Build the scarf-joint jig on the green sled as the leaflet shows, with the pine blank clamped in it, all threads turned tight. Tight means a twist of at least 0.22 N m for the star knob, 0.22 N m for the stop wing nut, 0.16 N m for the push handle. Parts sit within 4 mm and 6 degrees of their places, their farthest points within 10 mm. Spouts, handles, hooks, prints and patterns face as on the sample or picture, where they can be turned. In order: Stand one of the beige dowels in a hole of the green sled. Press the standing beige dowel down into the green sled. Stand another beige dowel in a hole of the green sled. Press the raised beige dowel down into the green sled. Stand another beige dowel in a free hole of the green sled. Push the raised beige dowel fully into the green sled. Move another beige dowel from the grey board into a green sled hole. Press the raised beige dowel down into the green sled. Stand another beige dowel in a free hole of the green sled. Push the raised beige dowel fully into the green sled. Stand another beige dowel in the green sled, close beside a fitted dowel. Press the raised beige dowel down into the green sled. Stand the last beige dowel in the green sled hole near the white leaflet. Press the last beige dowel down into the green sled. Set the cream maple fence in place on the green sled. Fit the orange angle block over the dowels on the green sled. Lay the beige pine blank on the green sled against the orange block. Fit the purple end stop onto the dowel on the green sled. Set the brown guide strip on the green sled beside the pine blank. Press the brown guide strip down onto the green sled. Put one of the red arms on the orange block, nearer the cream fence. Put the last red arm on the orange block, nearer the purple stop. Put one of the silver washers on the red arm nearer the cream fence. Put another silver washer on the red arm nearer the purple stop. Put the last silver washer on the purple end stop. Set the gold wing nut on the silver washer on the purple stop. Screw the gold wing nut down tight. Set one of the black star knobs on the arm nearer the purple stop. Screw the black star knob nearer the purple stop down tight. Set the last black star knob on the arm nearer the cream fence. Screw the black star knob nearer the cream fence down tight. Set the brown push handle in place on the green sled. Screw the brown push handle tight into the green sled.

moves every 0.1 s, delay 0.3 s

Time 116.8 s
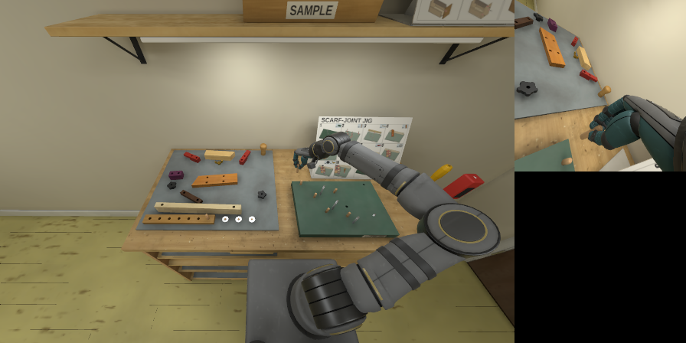C551 R549637368500600500447499585001t513532604i520545605m505545605e595584275 E500549

R562500463500513500500
R562500463499512500500
R561505463499510499500
R559512464499507500500e502519460
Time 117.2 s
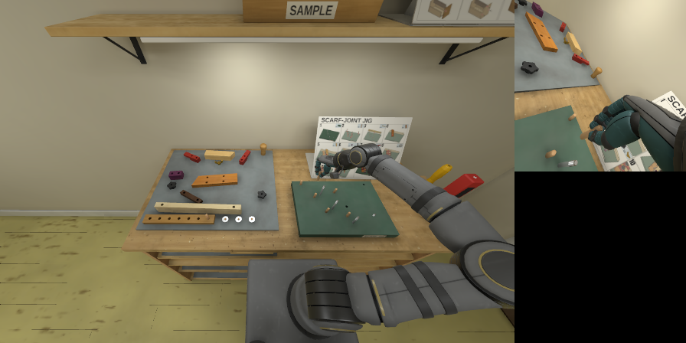C551 R569637357499600500462500592001t513532604i520545605m505545605e599584258 E500549

R551524469e504524467
R540537476500502500500e505525476
R526541485e505521487
R513536492e504515494
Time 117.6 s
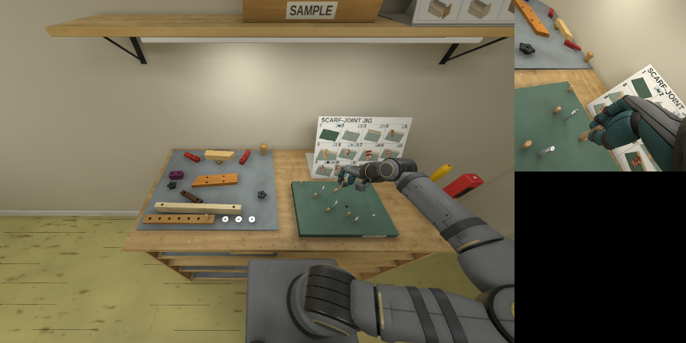C551 R588638345500600500473500596001t513532604i520545605m505545605e599588243 E500549

R505525497
hold
hold
hold
